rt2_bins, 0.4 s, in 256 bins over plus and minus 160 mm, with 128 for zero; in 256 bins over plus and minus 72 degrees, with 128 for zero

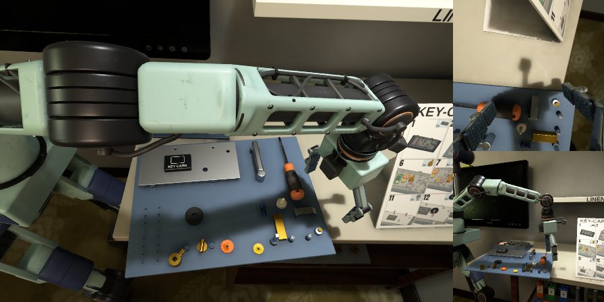R 703 87 80, 8 6 -99, 58 -81 0, 123. Base. Camera 506 -229 613, -7 59 -81, 99 17 3

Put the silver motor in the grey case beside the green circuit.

0 126 79 133 123 135 160 149 128 128 128
